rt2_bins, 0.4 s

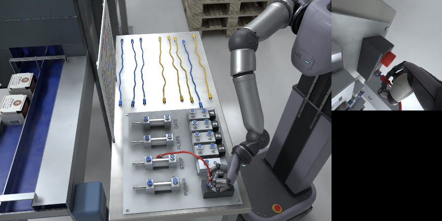R 575 175 74, 86 -39 -34, 37 92 -12, 2, tips 15 28 89, 15 48 91, 6 38 53, -8 36 47. Base. Camera 884 559 893, -29 -62 -73, -91 42 -1

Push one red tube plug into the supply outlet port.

0 129 129 131 128 128 128 251 127 118 133 126 139 134 128 128 128 128 128 128 128 128 128
